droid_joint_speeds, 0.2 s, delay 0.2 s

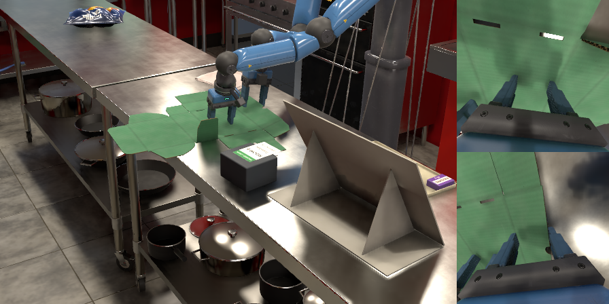R joints -27 11 97 -4 -100 -58, 483 -26 1002, 15 0 -99, -98 10 -15, 61. L joints -13 44 40 14 -82 -85, 645 26 988, -2 -25 -97, 99 -11 0, 61. Torso joints 845. Base. Camera 1586 1641 1801, -46 -77 -44, -86 52 0

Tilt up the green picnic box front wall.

[0.21, -0.33, 0.48, 0.16, 0.66, -0.25, 0.36, 0.00, 0.01, -0.03, 0.00, 0.01, 0.00, 0.35, 0.000, 0.000, 0.000, 0.00]
